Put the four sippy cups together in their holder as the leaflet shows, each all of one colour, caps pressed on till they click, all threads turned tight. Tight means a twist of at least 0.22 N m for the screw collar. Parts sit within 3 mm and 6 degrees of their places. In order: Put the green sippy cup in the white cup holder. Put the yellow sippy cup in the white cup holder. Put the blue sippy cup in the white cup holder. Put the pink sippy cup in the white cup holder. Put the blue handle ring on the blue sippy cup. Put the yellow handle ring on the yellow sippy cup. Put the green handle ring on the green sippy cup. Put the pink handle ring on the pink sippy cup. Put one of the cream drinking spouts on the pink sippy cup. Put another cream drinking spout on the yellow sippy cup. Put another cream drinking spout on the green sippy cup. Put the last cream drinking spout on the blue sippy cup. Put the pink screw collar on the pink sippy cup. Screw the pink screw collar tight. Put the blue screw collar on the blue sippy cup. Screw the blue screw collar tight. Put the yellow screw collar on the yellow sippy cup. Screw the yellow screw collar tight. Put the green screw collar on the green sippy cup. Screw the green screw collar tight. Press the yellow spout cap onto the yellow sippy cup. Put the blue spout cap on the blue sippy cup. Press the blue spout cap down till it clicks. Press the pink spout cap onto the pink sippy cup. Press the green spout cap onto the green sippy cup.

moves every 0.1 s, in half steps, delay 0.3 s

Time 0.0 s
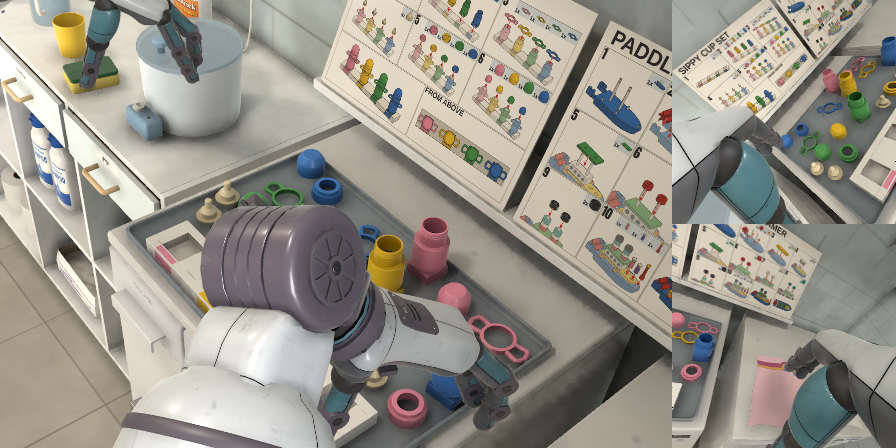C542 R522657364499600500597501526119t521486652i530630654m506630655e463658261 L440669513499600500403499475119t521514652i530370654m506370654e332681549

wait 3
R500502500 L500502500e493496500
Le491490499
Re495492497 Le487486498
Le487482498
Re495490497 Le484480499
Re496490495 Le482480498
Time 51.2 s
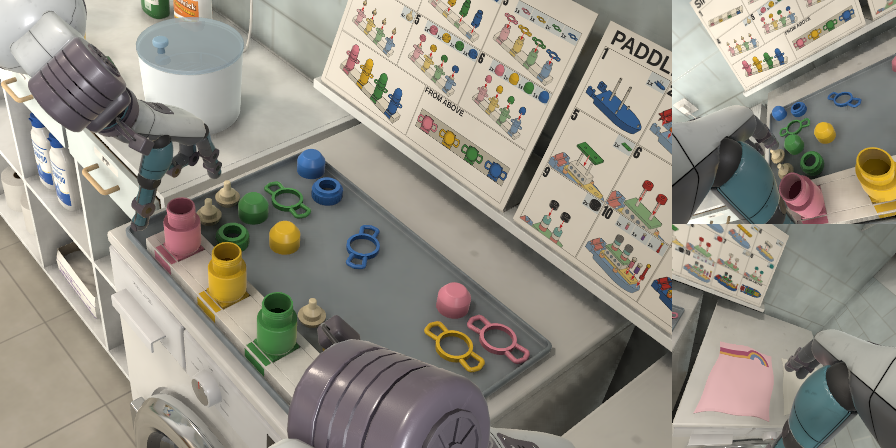C542 R537654331500600500597500526119t521486652i530630654m506630654e436622238 L455697481501600500439501421085t522514652i522370653m509446593e360619543

L567488508499468502500t500490501i500508500e577488474
L592516513499454502500t500489501i500509500e606504459
L607532515500448500500i500510500e618516448
L607538515500448500500i500511497
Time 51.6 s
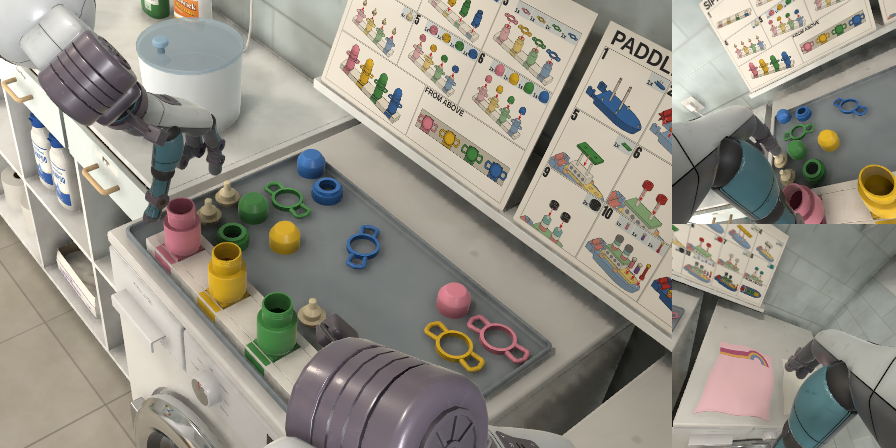C542 R537653331500600500597500526119t521486652i530630654m506630654e436622238 L459694482501600500445501416073t522508653i522383655m508446593e364618542

L605538514500446500500t499498498i500510491
L604534516501446498500t500495499i500505494
L604536516501448498500t500491499i501504492
L605536514501448498500t500491498
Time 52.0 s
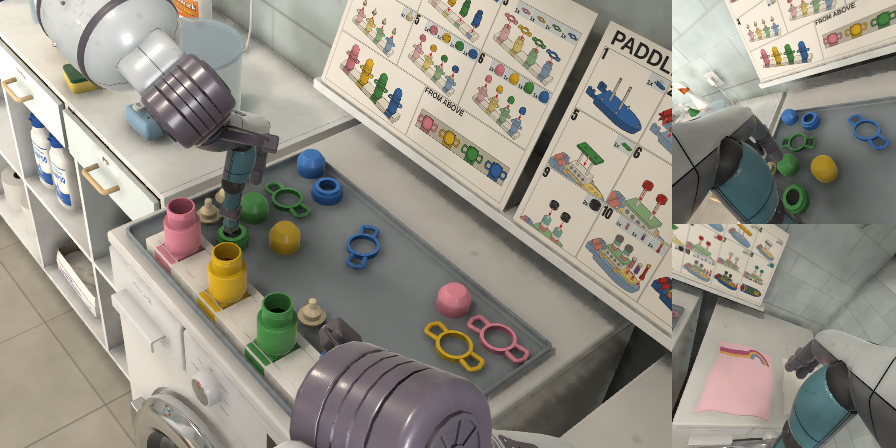C542 R537654331500600500597500525119t521486652i530630654m506630654e436622238 L483701485500600500483500401055t522498654i522399651m508446593e390622529

L605538514500446500500t500490492
L605538514502448501500t500495493
L598536514503452499500t500497493
L588536512504456498500t500498497
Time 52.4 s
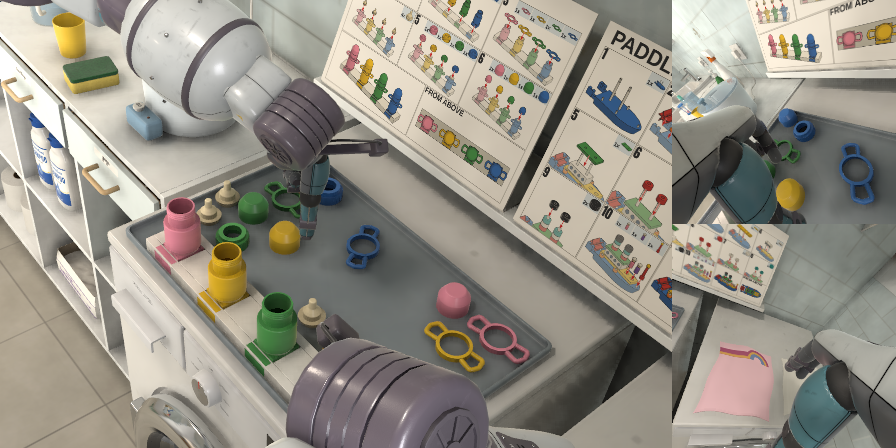C542 R537654331500600500597500525119t521486652i530630654m506630654e436622238 L501707488500600499516499401043t522488652i523403643m508446593e405627518

L557542508502470497500t500499499i500499501
L526548505t501499497i500499500
L504538505
L498518503501500498500
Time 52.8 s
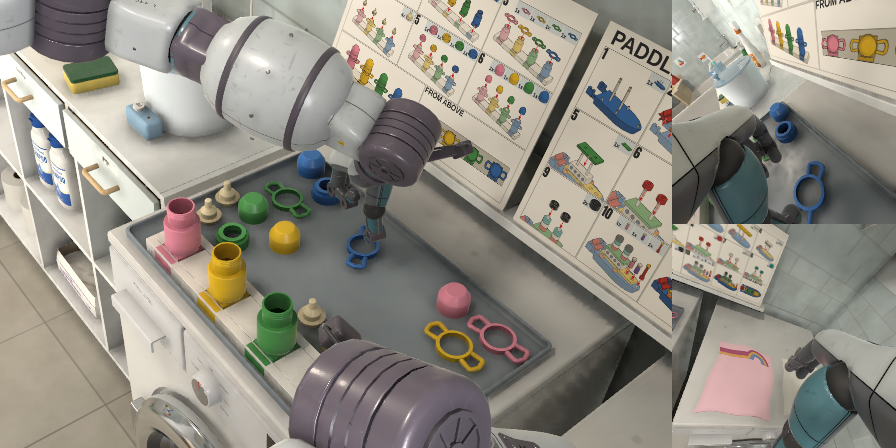C542 R537654331500600500597500525119t521486652i530630654m506630654e436622238 L520714491499600500547500412037t522482644i523403643m508446593e424634497

hold
hold
hold
hold
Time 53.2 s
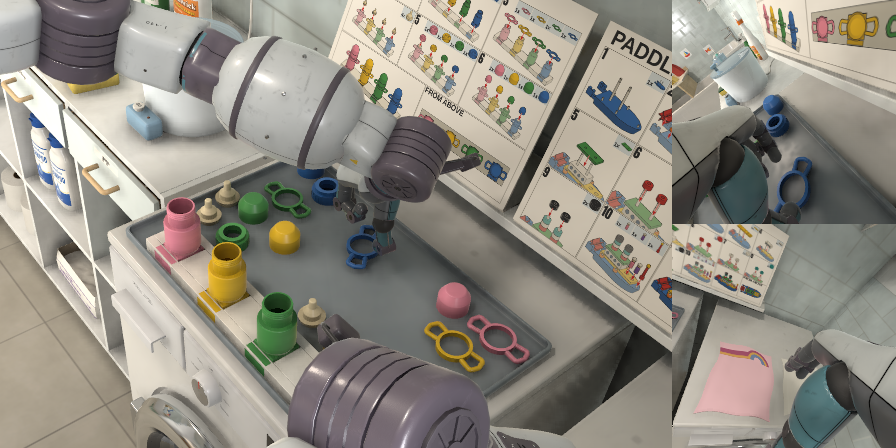C542 R537653331500600500597500526119t521486652i530630654m506630654e436622238 L521720491500600500549500413037t523481642i523402643m508446593e427638491

L500516500t500498499i500501500
L499532497t500496499i500504499m500500499
L499542497t500499498i500502498m500500499
L501538498t500498500i500503500
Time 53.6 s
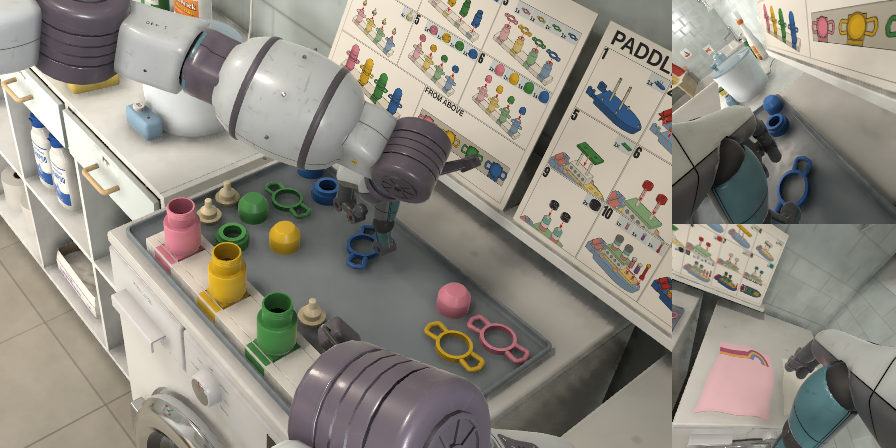C542 R537654330500600500597500526119t521486652i530630654m506630654e436622238 L522721491500600500549500413037t523481641i523402643m508446593e427638491

L502524501t500494499i500505499m500500497
Lt500499500i500500499m500500501
Lt500499499i500502499m500500499
Lt500499499i500503499m500500496
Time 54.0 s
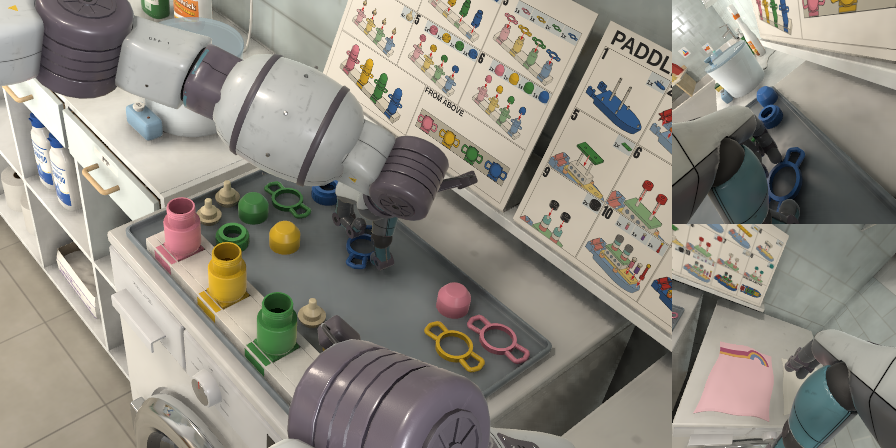C542 R537654331500600500597500526119t521486652i530630654m506630654e436622238 L522727491500600500549500413033t523479640i523405642m508445592e428641489

Lm500500496
L501510498m500500496
L501514498t501499499m500500496
L501514498i501502499
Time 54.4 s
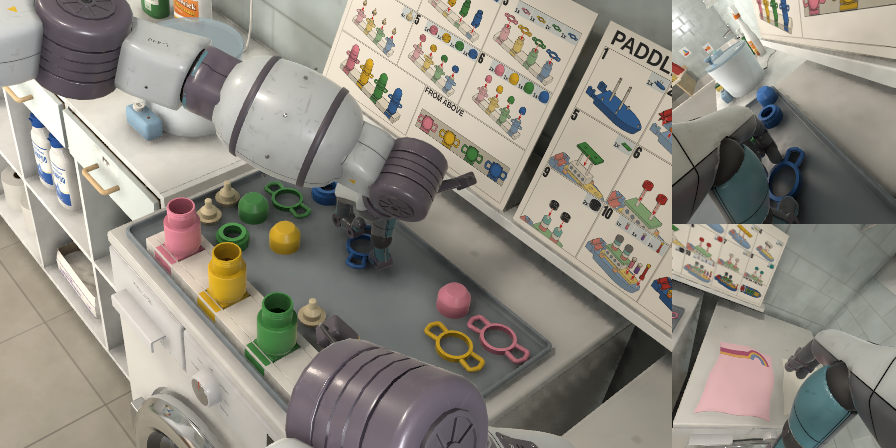C542 R537654331500600500597500526119t521486652i530630654m506630654e436622238 L521728491500600501550501413029t523476639i523406640m508445589e428642488

L501514498m500500496
L501514498i500502499
Lt500499499
hold
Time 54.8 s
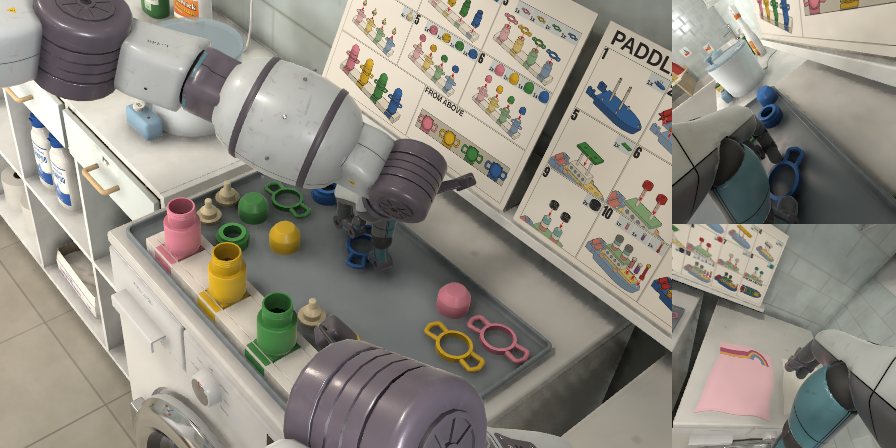C542 R537653330500600500597500526119t521486652i530630654m506630654e436622238 L521728491500600501550501413029t523476638i524406639m508445584e428642488

hold
L501508498i500503499
L501500498500504500500t501499499
L501480498500516500500
L501454496500532500500
L498432484498552499500m500500501
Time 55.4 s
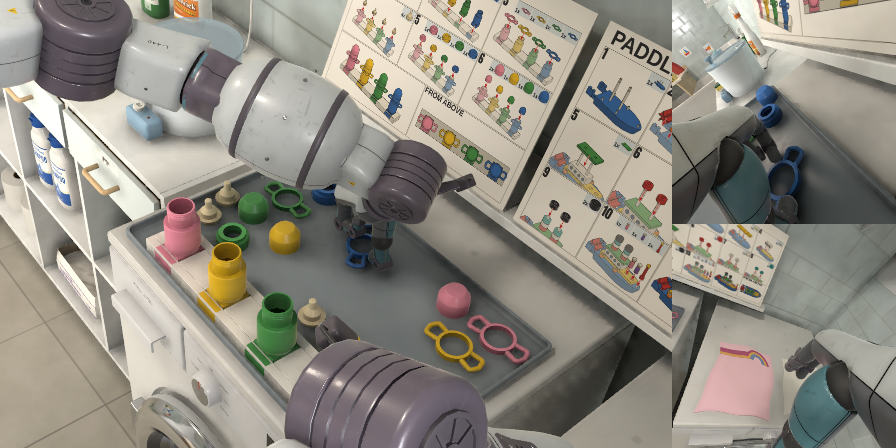C542 R537654330500600500597500526119t521486652i530630654m506630654e436622238 L521729491500600501550501413029t523476637i524406638m508445582e428642488

L491430463497568501500
L485442435500576500500
L484458411500576500500
L484472394499576502500
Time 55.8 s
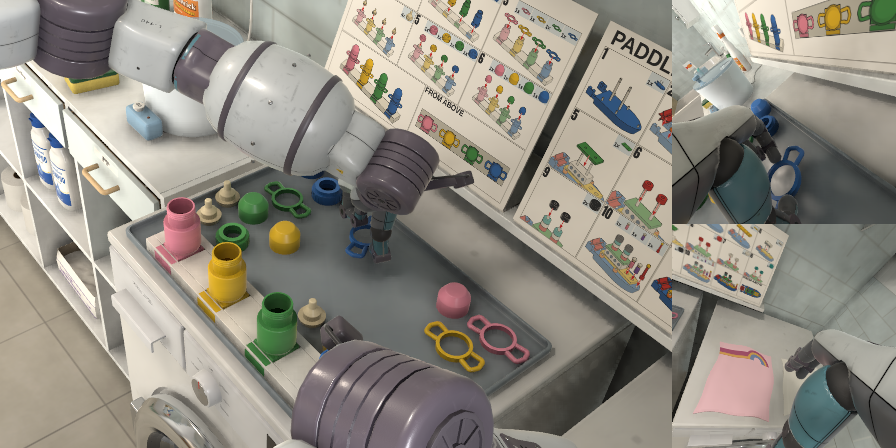C542 R538654331500600500597500526119t521486652i530630654m506630654e436622238 L522721489500600501530501405029t524476636i524407638m508445582e424636496

L483476388499576502500
L479478386500578500500i500502499
L479476386500578500500t499499499
L479476386499576502500
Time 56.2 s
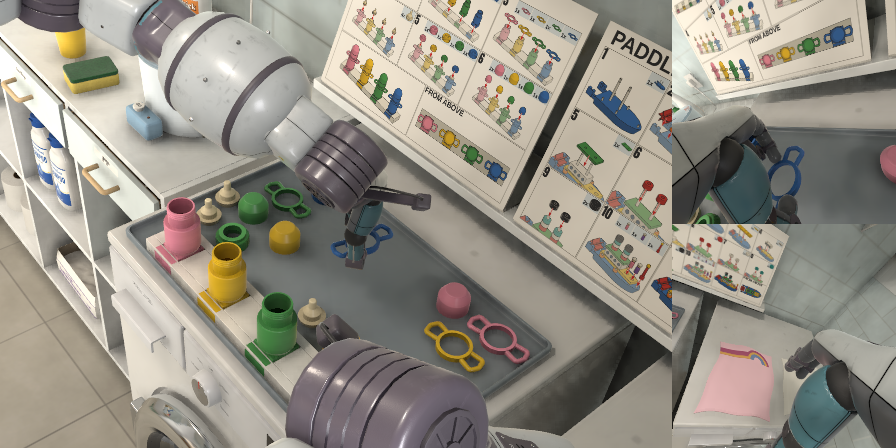C542 R537654331500600500597500526119t521486652i530630654m506630654e436622238 L519711473500600501477501403029t524476636i524407638m508445583e418627506

L482474385497576501500
L482476385497576501500t500498499
L484476386497578501500e499476502
L484476386497578501500
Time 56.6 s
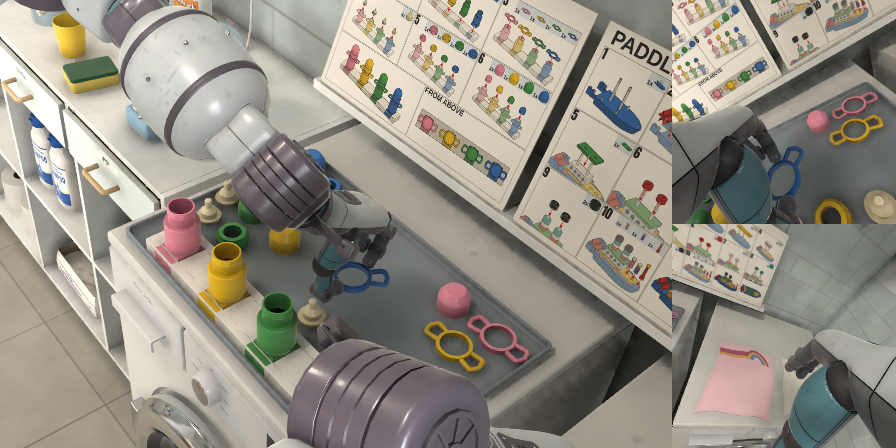C542 R537653331500600500597500526119t521486652i530630654m506630654e436622238 L514706450500600502430501429029t523476636i524408637m508445583e415622509

L483478391497574501500
L486494419497560501500
L495510453497542501500
L499516483497522501500
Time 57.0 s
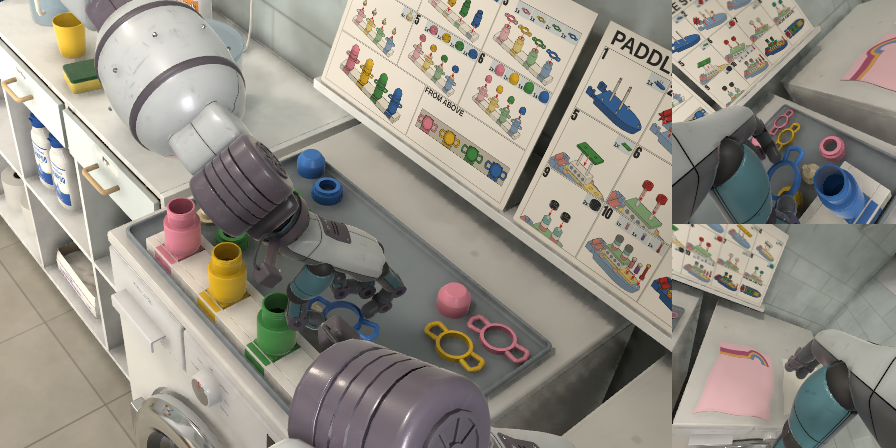C542 R537653331500600500597500526119t521486652i530630654m506630654e436622238 L511701427500600502403501476028t523476635i524408637m508445583e415617509

hold
hold
hold
L504504501498496499500
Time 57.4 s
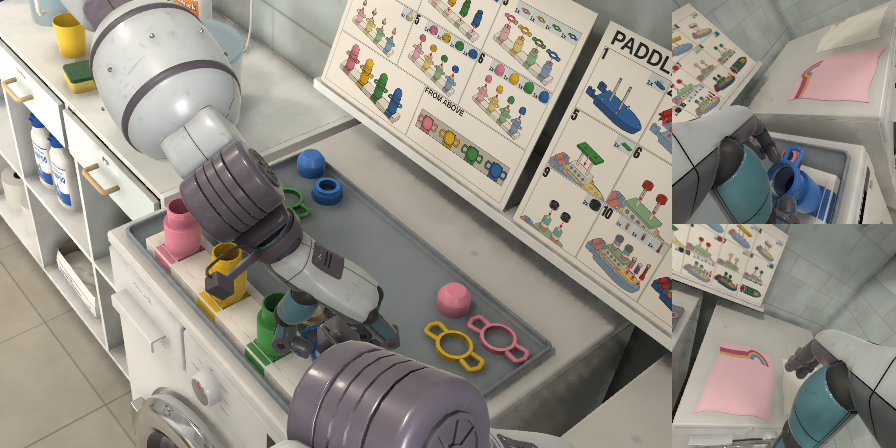C542 R537654330500600500597500526119t521486652i530630654m506630654e436622238 L508702415500600502400500508028t523476635i524408637m508445583e416617508

L509508501498494499500
L506520502500494500500
L503530502
L500536500
